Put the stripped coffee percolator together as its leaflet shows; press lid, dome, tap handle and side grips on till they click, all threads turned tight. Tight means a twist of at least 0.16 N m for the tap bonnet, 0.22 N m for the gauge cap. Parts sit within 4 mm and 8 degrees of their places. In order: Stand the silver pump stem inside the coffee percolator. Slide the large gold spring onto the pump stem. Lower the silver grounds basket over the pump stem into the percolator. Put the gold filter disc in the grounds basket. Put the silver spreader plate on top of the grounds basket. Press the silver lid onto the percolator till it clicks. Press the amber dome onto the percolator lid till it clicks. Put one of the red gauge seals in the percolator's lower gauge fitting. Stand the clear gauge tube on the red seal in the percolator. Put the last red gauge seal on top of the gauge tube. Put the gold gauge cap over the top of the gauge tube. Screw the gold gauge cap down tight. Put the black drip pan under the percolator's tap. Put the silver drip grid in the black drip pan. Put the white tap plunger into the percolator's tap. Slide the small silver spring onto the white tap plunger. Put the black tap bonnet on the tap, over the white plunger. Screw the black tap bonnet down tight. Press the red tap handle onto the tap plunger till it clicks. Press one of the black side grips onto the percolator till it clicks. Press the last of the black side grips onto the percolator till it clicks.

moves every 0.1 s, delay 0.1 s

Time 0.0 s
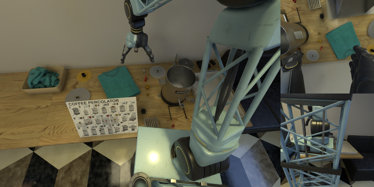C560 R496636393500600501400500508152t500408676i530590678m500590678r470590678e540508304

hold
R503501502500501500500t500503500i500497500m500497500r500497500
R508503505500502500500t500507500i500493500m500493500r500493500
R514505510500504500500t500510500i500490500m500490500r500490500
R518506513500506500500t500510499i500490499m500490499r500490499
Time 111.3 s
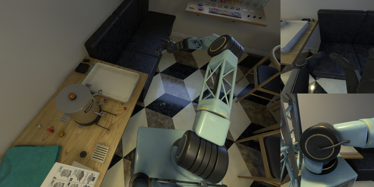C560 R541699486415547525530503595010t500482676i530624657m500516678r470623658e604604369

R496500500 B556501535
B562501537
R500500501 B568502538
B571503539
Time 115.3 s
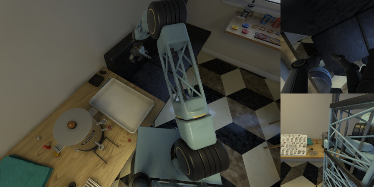C560 R491705459491598517589500545020t500477676i530624657m500521678r470623658e523562363

R453506476491527495500
R453506476491527496500
R453506476490527497500
R453506476489527498500
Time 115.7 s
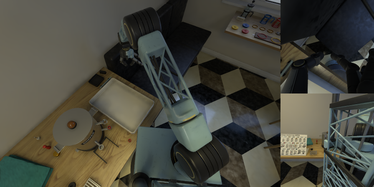C560 R471707448502600504600498504020t500477676i530624657m500521678r470623658e502568358

R453506477487526500500
R454507477485524502500
R455507477483522504500
R455507476483521506500
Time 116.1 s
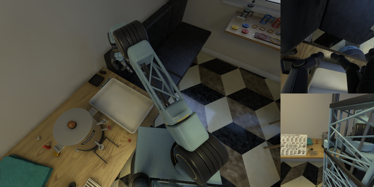C560 R454709439501599487596495473020t500477676i530624657m500521678r470623658e491580358

R455507476483519508500
R461509480485516508500
R473514486488511507500
R485515493493507505500
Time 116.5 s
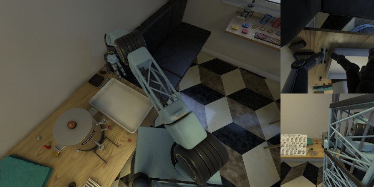C560 R434713429486593465585493447020t500477676i530624657m500521678r470623658e490592362

R495509497497503503500
R500502500
hold
hold
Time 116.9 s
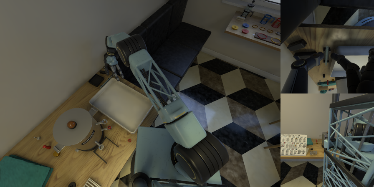C560 R432716427481591462583494444020t500477676i530624657m500521678r470623658e491597364

R500500500
R500501500t500501500m500499500
R500509500
R501519499500501501500t500502500m500498500
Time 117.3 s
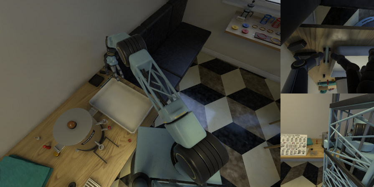C560 R432717427481591462583494444020t500477676i530624657m500521678r470623658e491598364

R500523498t500503499m500497499r500501499
R499521497t500502499m500499500r500502498
R498512498
hold
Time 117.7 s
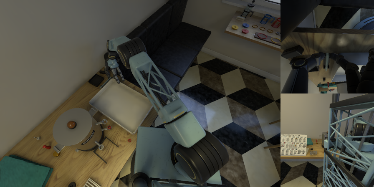C560 R432725427480590462582494444014t500480675i530624657m500517677r470623659e491603365

Rt500499501
Rr500502498
Rt500503501m500496500
R501502499
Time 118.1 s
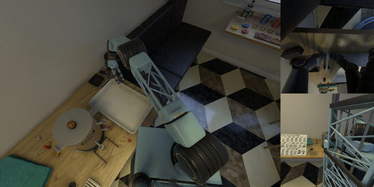C560 R431725427480590462582495444013t500481675i530624657m500518678r470623659e491603365

Rt500504500m500496500
Rt500499500m500499500
Rt500504498i500498502m500493497r500501499
Rt500509496i500494505m500485493r500498502
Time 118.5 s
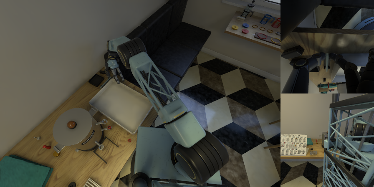C560 R431725427479590463582495443009t500482676i530624657m500515678r470622660e491603365

Rt500514494i500493506m500479490r500494505
Rt500513495i500492506m500481491r500492506
Ri500492506r500492506
Ri500492506r500494504
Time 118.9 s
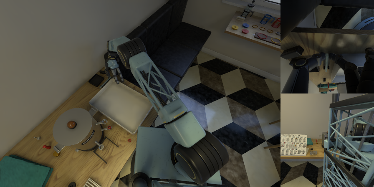C560 R431725427480590462582495443006t500484675i530618663m500513677r470616665e491603365

Ri500492505r500498501
Ri500492505
R501500499i500492505r500502498
R501489499i500492505
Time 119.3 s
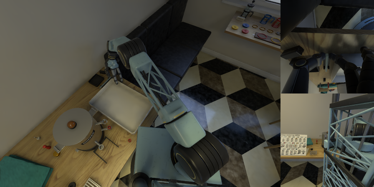C560 R431725427480590462582495443006t500484675i530607670m500513677r470604673e491603365

R501474500i500492504
R500460500t500511496i500493503m500483493r500505497
R499456500501499499500t500507498i500495502m500489496
R492455498506489497500t500505498i500496502m500492497
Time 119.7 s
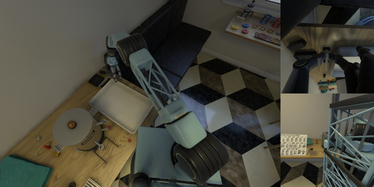C560 R432717427480590462582495443006t500484675i530598675m500513677r470603674e491596364

R484455495511478494500t500507498m500489496
R478457493516470493500t500508497m500487495
R477461493518466494500t500510496m500485493
R479465493520464496500t500511495m500483492
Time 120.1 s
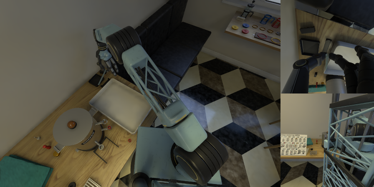C560 R426697425496597475595496470006t500484675i530594677m500513677r470607671e484583355

R481467493521464498500t500512495m500481491
R481468493521464501500
R482468493521463504500
R483467494520463507500
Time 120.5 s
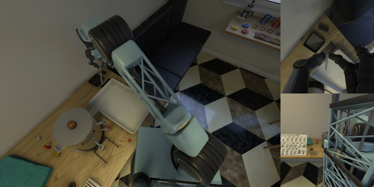C560 R417684423502600503598497520006t500484675i530594677m500513677r470608671e477566339

R483467493519464509500
R482465494517466511500
R481465494515468512500
R483468495511474511500
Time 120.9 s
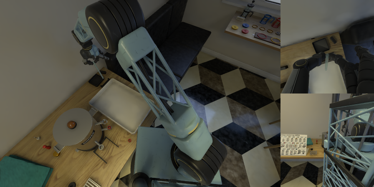C560 R409670421482595525577498564006t500484675i530594677m500513677r470608671e485546329

R487474496507481509500
R491484498503490505500
hold
Rt500510496m500483493
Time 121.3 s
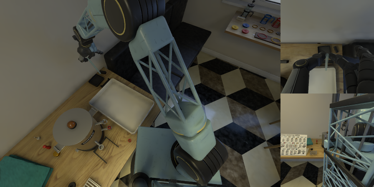C560 R404661419467590528561497580006t500484675i530594677m500513677r470608671e496538330

R500501500500500501500t500506498m500490496
R501500500t500504498m500493497
hold
hold
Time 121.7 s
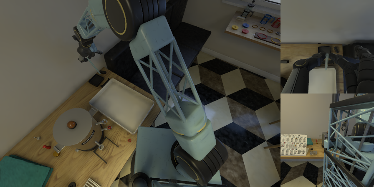C560 R404661419466590528560498580007t500484675i530594677m500514677r470608671e497538330

hold
B499500499
B495500498
B489500495
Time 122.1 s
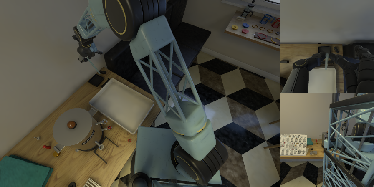C560 R404661419466590528561498580007t500483675i530594677m500514677r470608671e497538330

B482500491
B475500488
B468500485
B462501482
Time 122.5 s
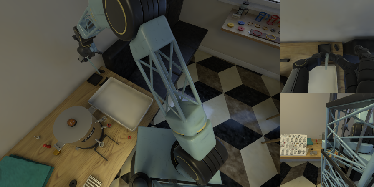C560 R404661419466590528561498580007t500483675i530594677m500514677r470608671e497538330

B457501479
R502499501 B451501477
B446501476
B441501472
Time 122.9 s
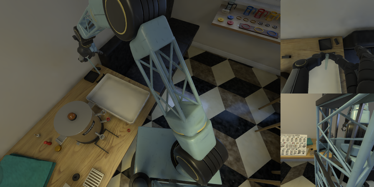C560 R404661420466590528561498580007t500483675i530594677m500514677r470608671e496538332

R501499500 B437502469
B433502466
B430502466
B427502466
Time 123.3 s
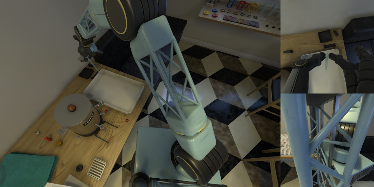C560 R405661420466590528561498580007t500483675i530594677m500514677r470608671e497538330

R500500500 B425503463
B423503462
B422503463
B421503464
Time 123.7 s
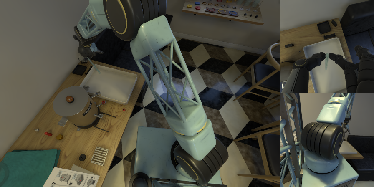C560 R405661420466590528561498580007t500483675i530594677m500514677r470608671e497538330

B421503463
B422503463
B424503464
B426503465
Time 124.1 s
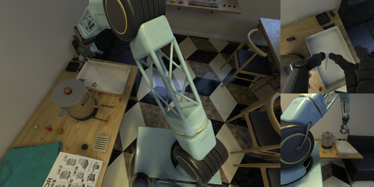C560 R404661420466590528561498580007t500483675i530594677m500514677r470608671e496538334

B428502466
B431502467
B434502468
B438502470
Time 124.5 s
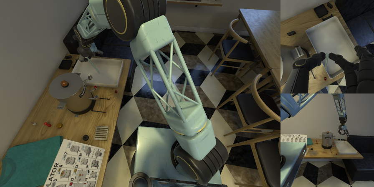C560 R404661420466590528561498580007t500483675i530594677m500514677r470608671e496538333

B443502473
B448501475
R500500500 B453501478
B458501480
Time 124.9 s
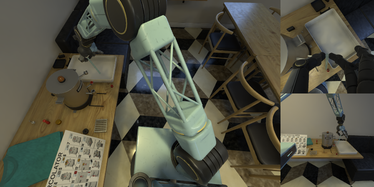C560 R404661420466590528561498580007t500483675i530594677m500514677r470608671e497538332

B464501482
R500500500 B471501486
R499500500 B478501490
B484500493
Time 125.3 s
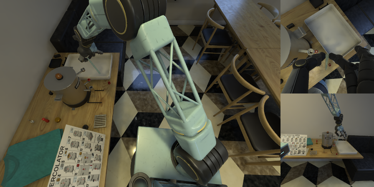C560 R404661420466590528561498580007t500483675i530594677m500514677r470608671e497538331

B490500496
hold
hold
hold
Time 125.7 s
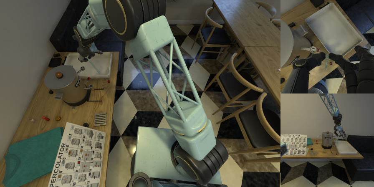C560 R404661420466590528561498580007t500483675i530594677m500514677r470608671e497538330

hold
hold
hold
hold
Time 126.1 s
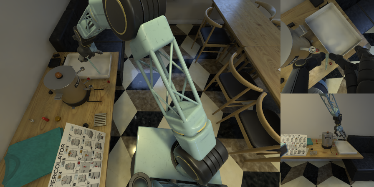C560 R404661420466590528561498580007t500483675i530594677m500514677r470608671e497538330

hold
R497491499501495503500
R494482497503489505500
R494476498504483508500t500506499m500491497e532492513
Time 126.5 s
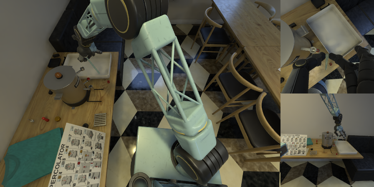C560 R403659419463589528557498582007t500483675i530594677m500514677r470608671e499538331

R493475497505480511500t500507498m500489496e538495518
R492478498504479512500t500509497m500486494e542500524
R493479498503479512500t500510496m500483493e543506529
R494480498502479512500t500512495m500481491e542512532
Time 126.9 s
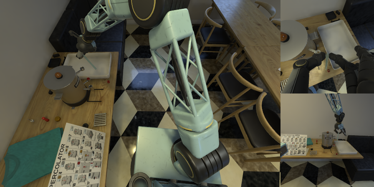C560 R399649418445581521533498594006t500484675i530594677m500513677r470608671e512536337

R494481499501479513500m500481491e540517533
R491480499500477515500t500513495m500480491e539527538
R489479498499474516500e535536542
R485478498498473517500e526545542
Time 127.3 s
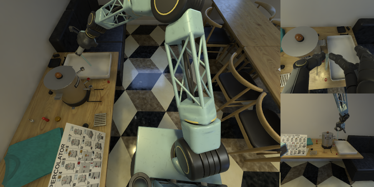C560 R396641417428570503504499600006t500484675i530594677m500513677r470608671e526542349

R480478496497472518500e512553541
R480485495496476515500e501553535
R485497497496483511500e495545526
R491503498497490507500
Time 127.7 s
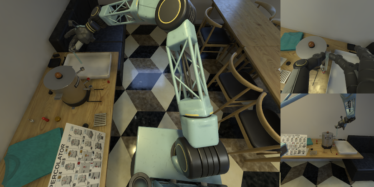C560 R388634414420554475469500595006t500484675i530594677m500513677r470608671e532559363

hold
R499500499
hold
hold
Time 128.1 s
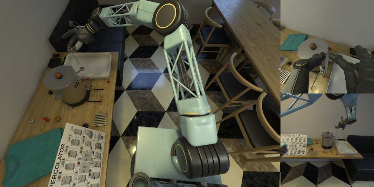C560 R387634414419550469464500593006t500484675i530594677m500513677r470608671e530567368

hold
R504504496500500501500
R508508492
R510509491500500502500
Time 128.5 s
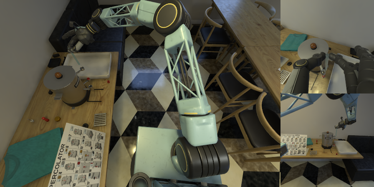C560 R388636413419550469464500593006t500484675i530594677m500513677r470608671e531567368

R508507492
R505509495t500508497m500486495
R502511498t500505498m500492497
R501512500
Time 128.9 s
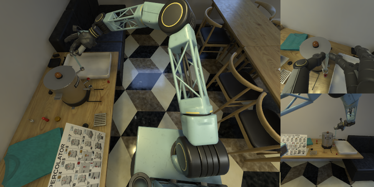C560 R390639410418548469464499593006t500484675i530594677m500514678r470608671e536567369

R501512501
R501512500
R500513500
R500520500
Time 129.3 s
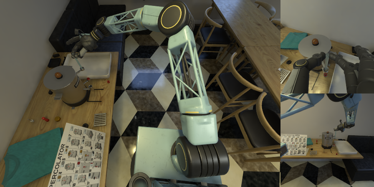C560 R390644410418548469464499593007t500484675i530594677m500514678r470608671e536570370

R500528500
R500536500
R500538500
R501539499
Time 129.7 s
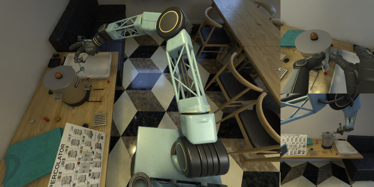C560 R390656411418548469464499593007t500484675i530594677m500514678r470608671e535576373

R501537500
R501533500
R500527500
R500516499
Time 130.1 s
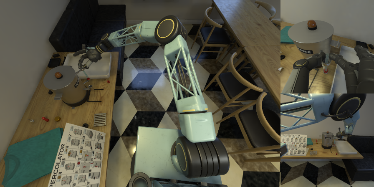C560 R390670411418548469464499593007t500484675i530594677m500514678r470608671e535586376

hold
Rm500490496
Rt500507497m500488495
Rt500506498m500490496
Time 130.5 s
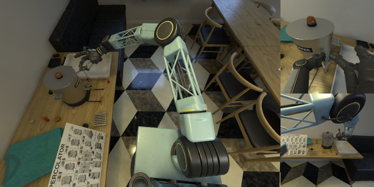C560 R390673411418548469464499593007t500484675i530594677m500514678r470608671e534588377

Rt500502499m500497499
Rt500499500m500501500
hold
Rt500499500m500501500
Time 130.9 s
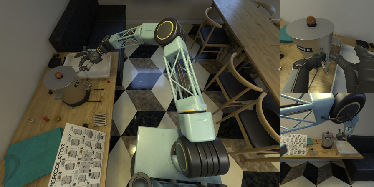C560 R390673411418548469464499593009t500483675i530594677m500515678r470608671e534588377

Rt500498500m500501500
Rt500496500m500503500
Rt500494500m500504500
Rt500494500m500505500
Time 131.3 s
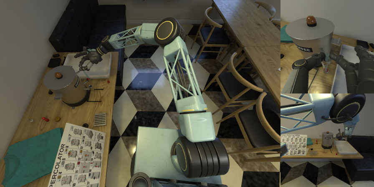C560 R390674411418548469464499593012t500481675i530594677m500517678r470608671e534588377

hold
hold
Rt500501500m500499500
Ri500515492m500499500r500508494
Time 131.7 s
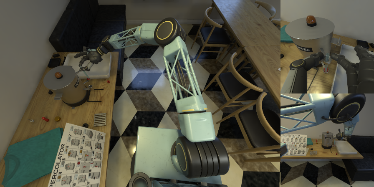C560 R390674410418548469464499593021t500476675i530594677m500521678r470608671e534588377

Rt500501501i500520489r500507495
Ri500520488m500501500r500513490
R500498500i500516489
R500492500i500512491r500506495
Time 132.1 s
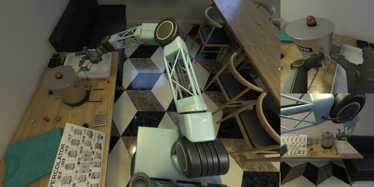C560 R390674410418548469464499593020t500477676i530614666m500521678r470616664e534588377

R501486501499500500500i500508493r500505495
R501487501497500500500r500505496
R502494502496500500500i500503497
Ri500503497
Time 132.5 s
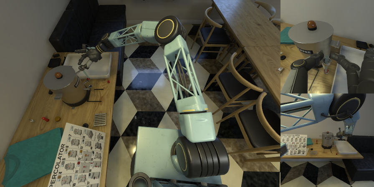C560 R390669411418548468464501593021t500477676i530621660m500521678r470622659e534586377

R501500500498500500500i500503497
Ri500503497
Rt500504500i500505496m500497500
Rt500505500m500496500
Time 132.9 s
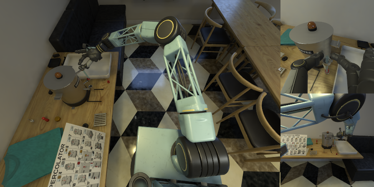C560 R391669411418547467464504593020t500477676i530620662m500521678r470625657e534587377

Rt500505500m500496500
Rt500505500m500496500
Rt500504500m500496500
Rm500496500
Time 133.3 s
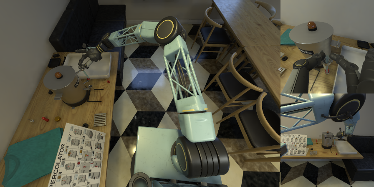C560 R391669411418547467464504593010t500483676i530623659m500517678r470625657e534587377

Rt500502499i500501499m500497499r500499501
Rt500506498i500499501m500492497r500496503
Rt500507497i500494505m500490496r500493506
Rt500504499i500492506m500495499r500493506
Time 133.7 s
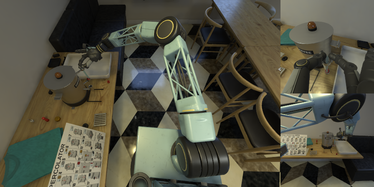C560 R391669411418547467464504593004t500486675i530622660m500513677r470622659e534587377

R500503500i500492506m500497499r500492506
R499509500t500503499i500493505m500497499r500492506
R499513500t500504499i500492505m500495498r500492506
R499517500t500505498i500492505m500494498r500492505
